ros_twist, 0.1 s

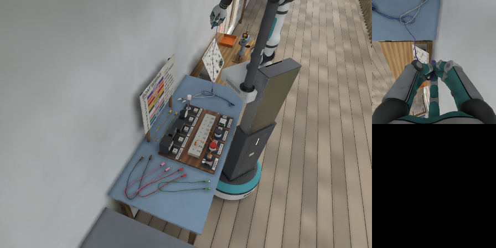R 518 53 1420, 33 12 -94, 93 -20 30, 1, tips 0 -8 144, 8 -3 144, 5 7 144, -5 8 145, -9 -3 145. Base. Camera -788 1059 2196, 55 -35 -76, -49 -87 4

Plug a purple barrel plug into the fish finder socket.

twist: {linear: {x: -0.002, y: 0.019, z: 0.131}, angular: {x: 0.22, y: -0.25, z: 0.01}}
gripper: {position: 0.018}
thumb: {thumb_x: 0.000, thumb_y: 0.000, thumb_z: 0.000}
index: {index_x: 0.000, index_y: 0.000, index_z: 0.000}
middle: {middle_x: 0.000, middle_y: 0.000, middle_z: 0.000}
ring: {ring_x: 0.000, ring_y: 0.000, ring_z: 0.000}
little: {little_x: 0.000, little_y: 0.000, little_z: 0.000}
cmd_vel: {linear: {x: 0.000, y: 0.000}, angular: {z: 0.00}}
